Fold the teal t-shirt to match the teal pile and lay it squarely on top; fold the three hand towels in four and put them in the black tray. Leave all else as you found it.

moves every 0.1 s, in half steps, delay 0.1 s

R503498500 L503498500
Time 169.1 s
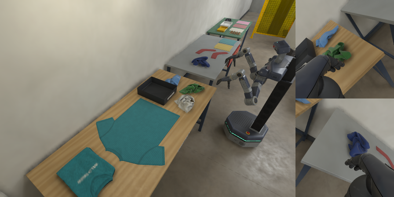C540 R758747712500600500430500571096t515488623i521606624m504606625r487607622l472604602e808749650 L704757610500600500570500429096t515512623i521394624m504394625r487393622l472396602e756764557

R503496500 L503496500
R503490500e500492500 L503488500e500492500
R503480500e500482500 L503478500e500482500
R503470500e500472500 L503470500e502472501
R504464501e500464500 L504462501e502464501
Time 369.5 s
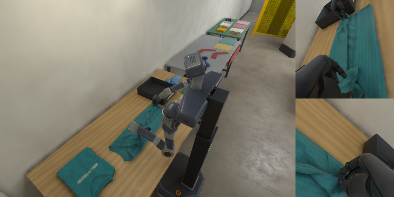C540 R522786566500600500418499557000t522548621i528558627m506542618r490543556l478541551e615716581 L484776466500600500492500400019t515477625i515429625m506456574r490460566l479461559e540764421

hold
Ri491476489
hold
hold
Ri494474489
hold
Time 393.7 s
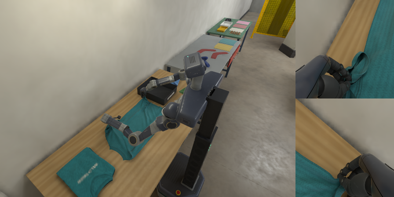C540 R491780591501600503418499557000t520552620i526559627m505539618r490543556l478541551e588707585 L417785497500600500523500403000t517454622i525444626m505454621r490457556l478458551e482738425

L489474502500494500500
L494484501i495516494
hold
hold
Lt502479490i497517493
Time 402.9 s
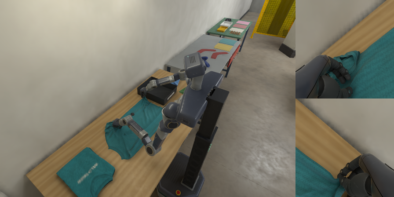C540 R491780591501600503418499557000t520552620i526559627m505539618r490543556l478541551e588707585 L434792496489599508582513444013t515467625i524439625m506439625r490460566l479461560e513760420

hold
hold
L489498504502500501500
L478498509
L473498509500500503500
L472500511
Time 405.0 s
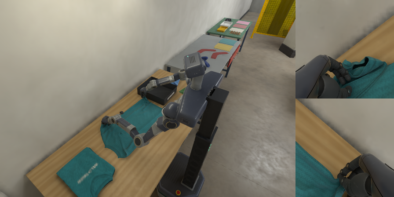C540 R491780591501600503418499557000t520552620i526559627m505539618r490543556l478541551e588707585 L407792506482598513580522445009t515465624i524441625m506441625r490460566l479461559e492747428

L471498508502500504500t500498500i500501500r500500497l501499497
L468498509504500505500t500502501r500500497
L467498510t500503501i500499500m500499500r500500497l500500498
L466498512502500504500i500499501m500499501r500499498l500500499
L468498513504500505500t500502501r500499500l500500501
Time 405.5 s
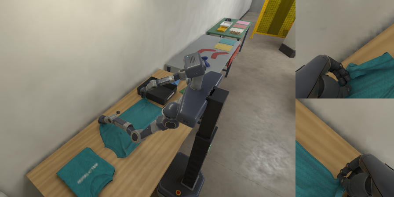C540 R491780591501600503418499557000t520552620i526559627m505539618r490543556l478541551e588707585 L397792509479597515579526445004t516462623i523443624m506443624r490460560l479460554e486742433

L473500509t500502501r500499502
L478498503502500504500r500500502
L486496499502500504500t500502500i500499500m500499500r500500502l500500502
L494492495t499504500i501497500m500496500r500500502l500501502
L500484497500498500500t499505500i501495500m500495500l500501503
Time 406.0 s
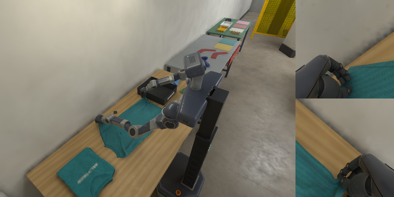C540 R491780591501600503418499557000t520552620i526559627m505539618r490543556l478541551e588707585 L390792511476595517578530445008t516465624i523442625m506442625r490459562l479460557e482736439

L501472496498500499500t499505500m500495500r500500502l500500502
L503462492498500496500t500504500i500496500m500496500r500500502l500500502
L505460494
L505474496r500501501
hold
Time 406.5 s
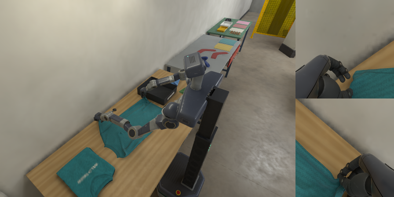C540 R491780591501600503418499557000t520552620i526559627m505539618r490543556l478541551e588707585 L390784510477596516579528446020t515471624i524436625m506435625r490459565l478461560e481736436

hold
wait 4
L503496500
hold
hold
hold
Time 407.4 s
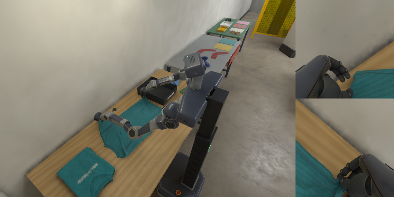C540 R491780591501600503418499557000t520552620i526559627m505539618r490543556l478541551e588707585 L390784510477596516579528446021t515471624i524435625m506435625r490460566l478461560e481736436

L511482488495504494500t500503500i500497500m500497500
L520466477491506488500t500505500i500495500m500495500e486486479
L522458474490508487500e485484476
L524460475490508487500t500504500i500496500m500496500
L523462477491508486500t500504500i500496500m500497500
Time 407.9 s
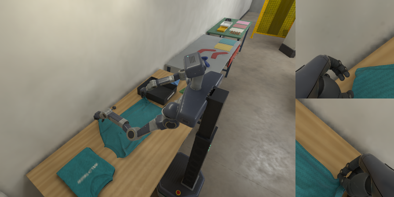C540 R491780591501600503418499557000t520552620i526559627m505539618r490543556l478541551e588707585 L394777506485598511578518440030t515476624i524431625m506431625r490460566l478461560e480734432

L520464480491508486500
L512476487i500499500
Lm500499500
L502498497498500499500
hold
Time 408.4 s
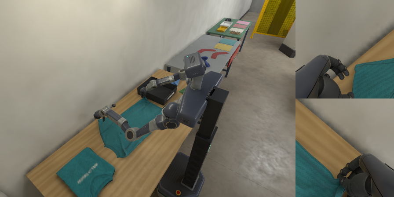C540 R491780591501600503418499557000t520552620i526559627m505539618r490543556l478541551e588707585 L398771502493600506577509436036t515479624i524428625m506428625r490460566l478461560e478732429

hold
L511484476500508500500
L519470452500518500500
L524464435498524499500
L529460429497526498500i500499500
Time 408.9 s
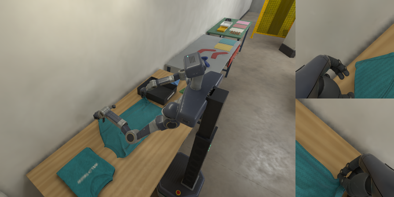C540 R491780591501600503418499557000t520552620i526559627m505539618r490543556l478541551e588707585 L400767496494600505571508430037t515479624i524428625m506427625r490460566l478461560e478733425

L531456423497530498500
L533452420497532498500
L534450415497532498500e503486447
L534448413497534498500t500501500m500499500
L535448411498534496500
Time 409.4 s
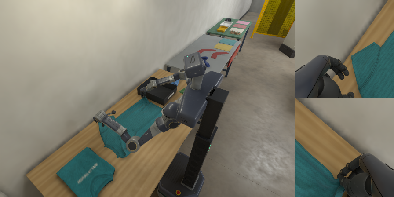C540 R491780591501600503418499557000t520552620i526559627m505539618r490543556l478541551e588707585 L408755474496600504548505412037t515479624i524427625m506427625r490460566l478461560e481733410

L535448411498534496500
L534448413497534498500
L533450417497532498500
L532454421497530498500
L530458427497528498500i500499500
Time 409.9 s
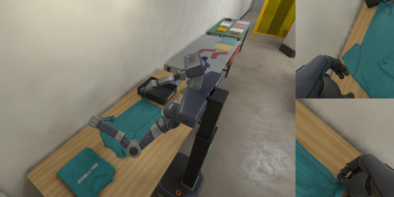C540 R490780591501600503418499557000t520552620i526559627m505539618r490543556l478541551e588707585 L416742452498600502521503402038t515480624i524427625m506426625r490460566l478461560e481728398

L527462435497526498500
L524466445497522498500e495470476
L516480469e496480485
Le496490495
L501498498
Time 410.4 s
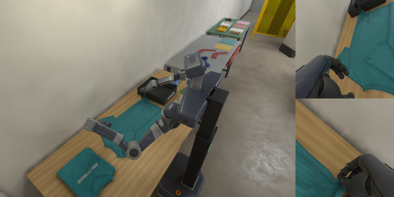C540 R491780590501600503418499557000t520552620i526559627m505539618r490543556l478541551e588707585 L422734437500600500501500400039t515480624i524426625m506426625r490460566l478461560e481722391

hold
hold
R507498498 B502500500
R512498494 B505500500
R514500491 B508501500
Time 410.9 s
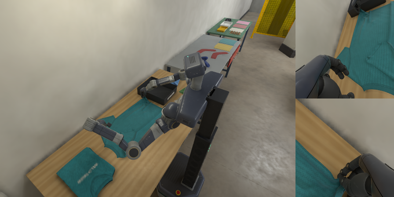C540 R491779590501600503418499557000t520552620i526559627m505539618r490543556l478541551e588707585 L422733437500600500501500400039t515480624i524426625m506426625r490460566l478461560e481721391

R518502489 B510501499
R522500487 B512500499
R525500487 L503498500500502500500 B514500500
R524500485 B514501500
R522498487 L504498501500500500500 B512501499
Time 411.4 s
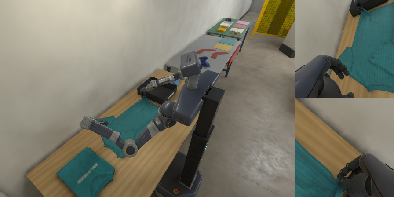C540 R491780590501600503418499557000t520552620i526559627m505539618r490543556l478541551e588708588 L416734440500600500500500400039t515480624i524426625m506426625r490460566l478461560e476721394

R518498489e510492503 B510501499
R516498492e506494502 L504498498 B508501500
R510498493 B505500500
hold
hold
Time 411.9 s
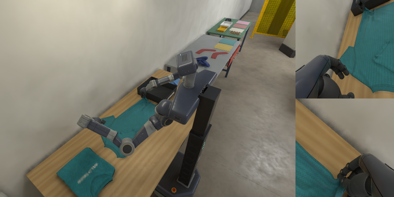C540 R490780590501600503418499557000t520552620i526559627m505539618r490543556l478541551e587708591 L412734443500600500500500400039t515480624i524426625m506426625r490460566l478461560e471721397

R504498501
hold
hold
hold
hold
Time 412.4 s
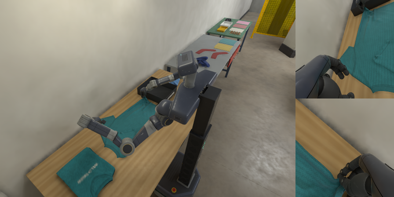C540 R491780591501600503418499557000t520552620i526559627m505539618r490543556l478541551e587708591 L412734443500600500500500400039t515480624i524426625m506426625r490460566l478461560e471721397

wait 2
R503498500 L503500500
Re497502500 L503506500e499506502
Re499506502 L503514500e499516502
Re500510503 L503522500e499524502
Re499512504 L503526500e498528503
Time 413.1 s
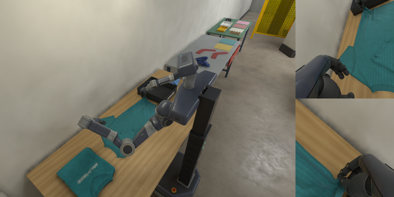C540 R491780591501600503418499557000t520552620i526559627m505539618r490543556l478541551e587708591 L412736443500600500500500400039t515480624i524426625m506426625r490460566l478461560e471723397

Re499512504 L503526500e496528502
Re499512502 L502522501e497522500
L503514500e499514502
L503504500
hold
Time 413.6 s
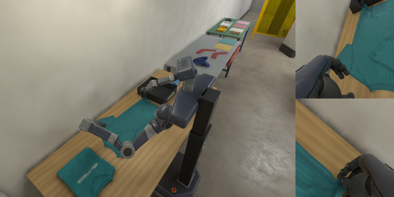C540 R491779591501600503418499557000t520552620i526559627m505539618r490543556l478541551e588711592 L412742443500600500500500400039t515480624i524426625m506426625r490460566l478461560e471729397

hold
hold
L496508522500492500500i500501500
L489516547502484501500i499500500
L484520561502478501500i500501500
L482522567502476501500
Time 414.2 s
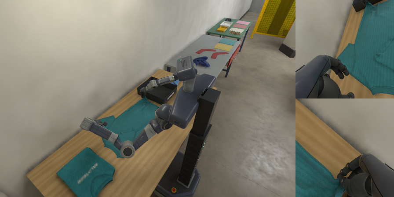C540 R491779591501600503418499557000t520552620i526559627m505539618r490543556l478541551e588711592 L411744448500600500506500400039t515480624i524426625m506426625r490460566l478461560e471731400

L481528571502474501500t501495500i500502500m500502500l501500499
L480532573502472501500t500499500i500501500m500501500l501500500
L479534577502470501500t500496500i500502500m500502500
L478536579502468501500t500501500i500500501m499500500e496516535
L477540580502468504500i500501500m500501500e495514536
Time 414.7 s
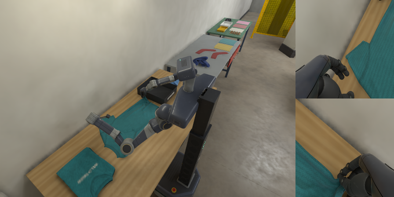C540 R491779591501600503418499557000t520552620i526559627m505539618r490543556l478541551e588711592 L405752468500600502532501405034t515477624i524428625m506428625r490460566l479461560e470737409

L477542580502468504500t500501500e496514542
L477544580502468501500e495510546
L475546579502468501500
L476550575500472503500
L476550572500474503500
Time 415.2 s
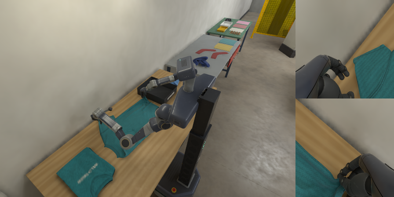C540 R491779591501600503418499557000t520552620i526559627m505539618r490543556l478541551e588711592 L399763489499600502556502417034t515478624i524429625m506429625r490460566l479461560e468739421

L478550569502476501500
L479548564500476503500
L479548557500478503500
L480546553500480503500
L482542547499482502500
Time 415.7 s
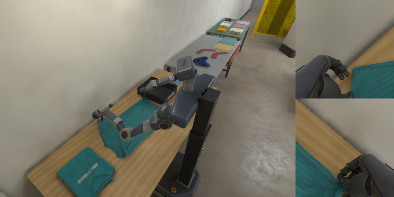C540 R491779591501600503418499557000t520552620i526559627m505539618r490543556l478541551e588711592 L392777508498600502574503433034t515478624i524429625m506429625r490460566l479461560e467739436

L485534539500484500500
L493520520502490501500
L499504504
hold
hold
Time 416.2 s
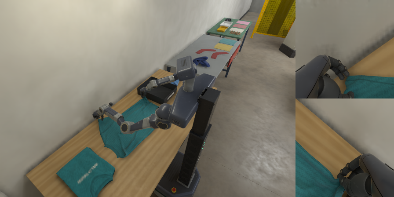C540 R491780591501600503418499557000t520552620i526559627m505539618r490543556l478541551e588711592 L388787519497600502582503443034t515478624i524429625m506429625r490460566l479461560e467736447

hold
hold
hold
L500500497
hold
hold
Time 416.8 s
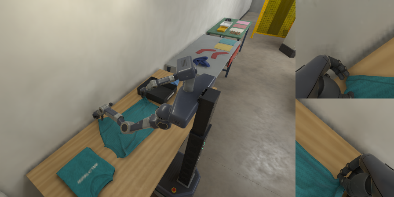C540 R491780591501600503418499557000t520552620i526559627m505539618r490543556l478541551e588711592 L388787519497600502582504443034t515478624i524429625m506429625r490460566l479461560e467736447

hold
L503506502
L505516506498500499500
L504520505
L503518502
L503520500
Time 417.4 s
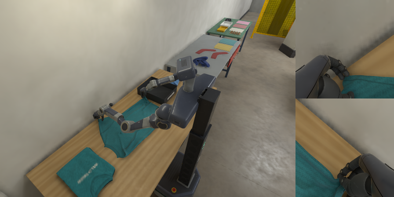C540 R491779591501600503418499557000t520552620i526559627m505539618r490543556l478541551e588711592 L388790520498600501582503443034t515478624i524429625m506429625r490460566l479461560e467735449

L502518497
L502510497
hold
hold
Lt500500501
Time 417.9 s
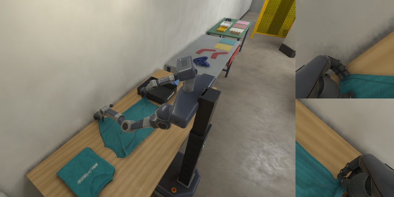C540 R491779591501600503418499557000t520552620i526559627m505539618r490543556l478541551e588711592 L388793520498600501582503443034t515478624i524429625m506429625r490460566l479461560e468736450

Lt500499501i500501500m500501500
Lt501493499i500503499m500503499l500500499
L505506496t501484496i499508498m500508498r500500497l500500498
L506506495t502476493i499512498m499511497l500500497
Lt502477492i499512497m499511496r500500497
L505500496i499509498m500509498r500500497l501499497
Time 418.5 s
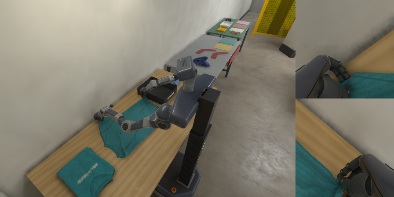C540 R491780591501600503418499557000t520552620i526559627m505539618r490543556l478541551e588711592 L389794520498600501582503443005t516459620i523439623m506439622r491460563l479461557e468736450

L506498495t501495499m500505499r500500497
Lt500498501i500504500m500503501r500500497l501499498
L504500495t500500501i500503500m500502500r500500497l500500498
L505500496t500501501m500501500l500500498
L506500495t500502501i500502500m500501500
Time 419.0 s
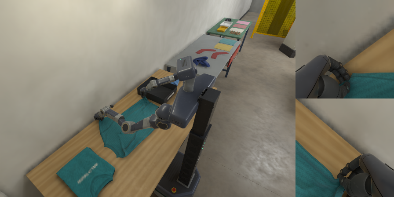C540 R491779591501600503418499557000t520552620i526559627m505539618r490543556l478541551e588711592 L389794519497600501582503443000t516456620i523442624m506442623r491460559l479460554e468737449

Lt499504502i500501501m500500501r499500501l500500501
L505500496t499506504i501499502m500500503r499500508l500501507
L508502496t499504503i501502501m500501502
L509502494t499501502i500504501m500503501
L508504493t500497501i500505500m500505500
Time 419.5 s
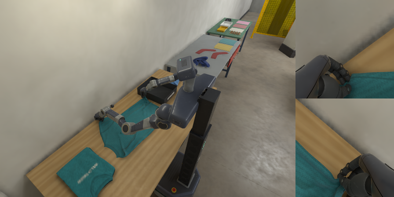C540 R491779591501600503418499557000t520552620i526559627m505539618r490543556l478541551e588711592 L390793519497600502582503443003t515461624i524443626m506443625r490460565l479461559e468738447

Li500506499m500505500
Lt500496500i500507499m500505500
Lt500494500m500506500
Li499506498m500502499
Lt501489496i498507498m500506497
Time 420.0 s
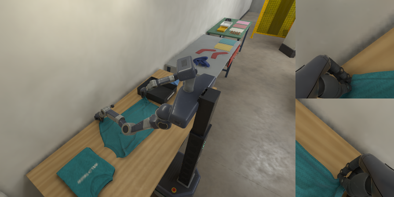C540 R491779591501600503418499557000t520552620i526559627m505539618r490543556l478541551e588711592 L391793518497600502582503443000t515460626i525448626m506447627r490460566l479461560e469739446

Lt503473488i495515494m499515492r500499498l500500498
Lt505459479i492522490m497522488r500500497l501500497
Lt506455476i490522489m499522487r500500497
Lt506456476r500500497l501499497
Lr500500497
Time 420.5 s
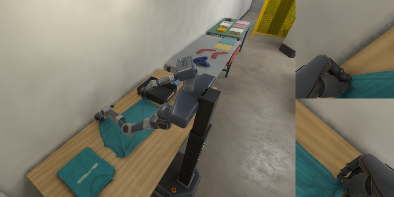C540 R491779591501600503418499557000t520552620i526559627m505539618r490543556l478541551e588711592 L391793518497600501582503443000t515457625i526450626m506449626r490460563l479461557e469739446

L502504497r500500497l500500498
R497506500 L504494498r500499497l500500498
R493512502501500498500 L505482496l500500498
R490512503 L505472496r500499497l500499498e492490491
R493510502501500498500 L504466495r500499498l500499498
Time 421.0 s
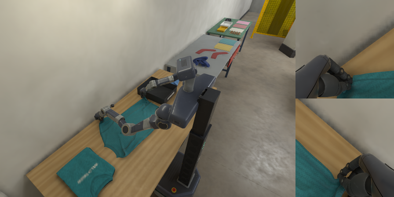C540 R490781591502600503418500557000t520552620i526559627m505539618r490543556l478541551e587712592 L391791518498600501582503443000t515457625i527450626m506449626r490459558l478460553e468739446

R493512502 L502464497502500501500
R492512504 L504468498r500499499l500499499
R496508502 L504480498r500499499
hold
Lr499499499
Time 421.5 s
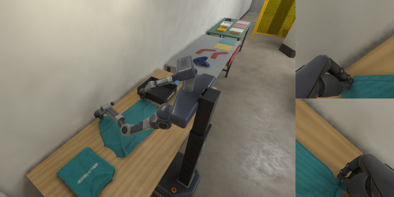C540 R488784593503600504418500557000t520552620i526559627m505539618r490543556l478541551e584714592 L392784518497600502582503443000t515457625i527450626m506449626r490458556l478459551e467738443

R501498498501500498500
hold
hold
hold
R501496498500500503500 L506482495
R501494498501500506500 L509468492502502501500
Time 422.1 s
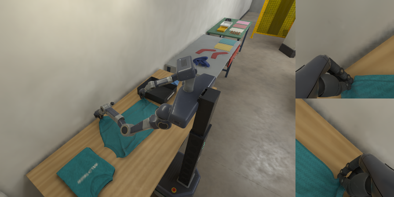C540 R488784592503600504418500557000t520552620i526559627m505539618r490543556l478541551e583713592 L392784518497600502582503443000t515457625i527450626m506449626r489457556l478458551e467738443

R502492497501500506500 L513464490502504504500
R504492498499500504500 L517464488
R503490500498500506500 L516462485502504501500
R502490497500500507500 L518460483502504501500
R502488497501500506500 L520460483502504501500
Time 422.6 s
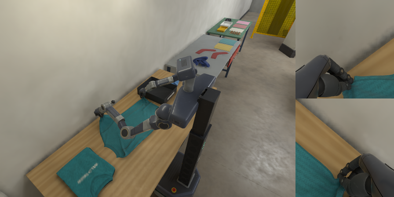C540 R488783592498600504418497557000t520552620i526559627m505539618r490543556l478541551e586714592 L395774515495600503581506441000t515457625i527450626m506449626r489457556l478458551e467739438

R505486496501500506500 L522460481502504501500
R509484494501500506500t500527483i492473488m500496498 L526460479502504501500
R513484490e510492503 L530460477502504501500e501502473
R518482486503500502500e513490502 L532462474502504501500
R520482483502500504500e517496500 L535464471502504501500
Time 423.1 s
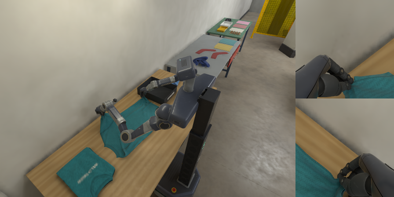C540 R489779591494600504418492556000t520552621i526559627m505539618r490543556l478541551e590714592 L401764510493600505578509438000t515457625i527450626m506449626r489457556l478458551e468741430

R520484483502500504500i492472488 L537466468502502501500
R520484483 L540468467502502501500
R522486481502500501500t501528482 L541470466502504501500
R523488483502500504500t501528482i493472487 L542474464502504501500
R524492481502500504500 L543478463502504501500
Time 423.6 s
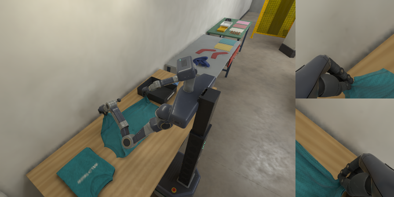C540 R494775587491599506418489556000t520552621i525559628m505539618r490543556l478541551e596713592 L411755501491599507576511436000t515457625i527450626m506449626r489457556l478458551e471744422

R526492479502500504500 L547482461
R526494479502500504500e518502496 L549484459500504500500e523514470
R526496479503500502500 L549488459502504501500e526516469
R526496479503500502500 L549496459502504501500e532524471
R526500479502500504500 L550502460502504501500i490521489e538526476
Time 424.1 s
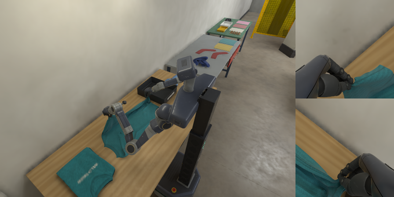C540 R501773582487599509419485556000t520552621i525559628m505539618r490543556l478541551e603715590 L424750490490599509574514434000t515457625i526450626m506449626r489457556l478458551e478750414

R526502479 L550504460502504501500
R526502479503500502500 L549506459500504503500
R526504479503500502500 L547510461502504501500i490522489
R524508481502500504500 L547516461502504501500
R523510483502500504500 L545522461
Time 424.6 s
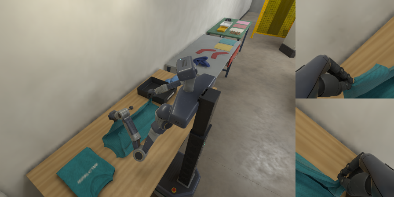C540 R508773576484598511419481556000t520552621i525559628m505539618r490543556l478541551e609718588 L437751479488599512571517432000t515456625i526449626m506449626r489457556l478458551e492758408

R523512483502500504500 L542526464502504501500
R522512481502500504500e518514489 L541530466
R520514483502500504500 L540532467502504501500
R518516486503500502500 L535534471502504501500
R517518488503500502500 L532536474502504501500
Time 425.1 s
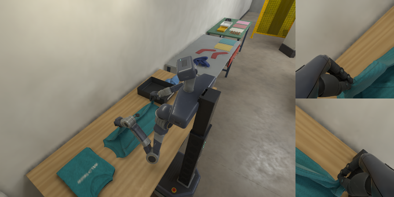C540 R513777571481597513420477555000t520552621i525559628m505539618r490543556l478541551e616723584 L448759470486598514569519430000t515456625i526450626m506449626r489457556l478458551e515769412

R517518488502500504500 L528540476
R514518488 L524540478502504501500
R510518490502500504500 L522542481
R509518492 L519544484500504503500e556492582
R508518493503500502500 L515544486e544488561
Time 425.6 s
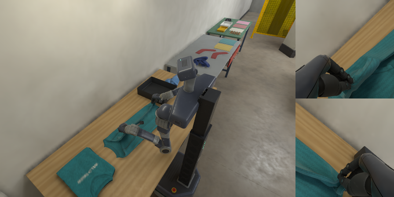C540 R517782568478596515421473555000t520552621i525559628m505539618r490543556l478541551e620729580 L455770464486598516566522428000t515456625i526450626m506449626r489457556l478458551e537773436

R508518493 L511542488500502500500e532486547
R506518495500500503500 L507540490502502501500e524486541
R504516495502500504500 L508538493502504501500e520488533
R504516495 L506536495e515492526
R502514497 L504532495502502501500
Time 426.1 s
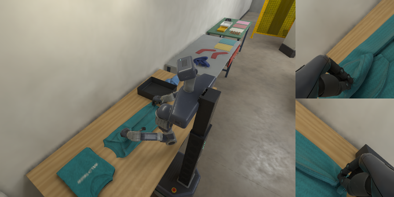C540 R518787567475595517421470554000t520552621i525559628m505539618r490543556l478541551e623733576 L458782461485597518564524427000t515456625i526450626m506449626r489457556l478458551e547769449

R501508498502500501500 L501520496
hold
L501500498
hold
R501498498
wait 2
R501500498 L505502494
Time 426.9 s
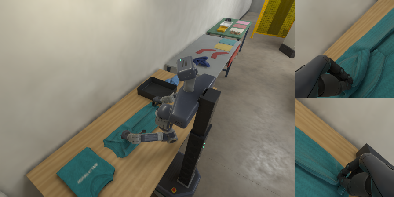C540 R519789567475595518422469554000t520552621i525559628m505539618r490543556l478541551e624734575 L459787461484597519563524426000t515456625i526450626m506449626r489457556l478458551e548768452

R501502498 L509504492
R502502497 L510504493
R502502497 L510504490
L510504490
R501502498 L509504492
